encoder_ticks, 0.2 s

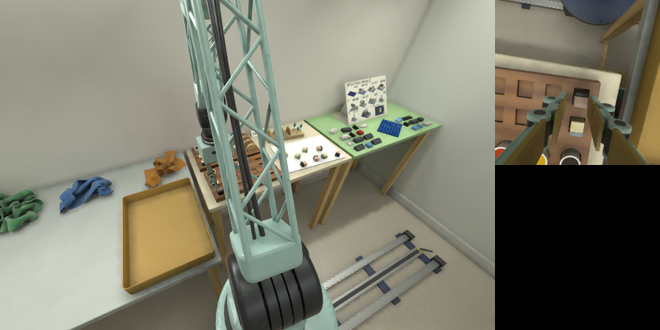R joints 47 29 139 -2 12 -6, 374 -366 87, 0 -1 -100, 63 77 -1, 34. Torso joints 102. Base. Camera 15 134 738, 31 -68 -67, -91 -41 0
2578,2379,3626,2031,2182,1981,34,102,0,0,2048

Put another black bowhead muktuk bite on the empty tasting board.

2625,2363,3614,2035,2210,1930,40,102,0,0,2048
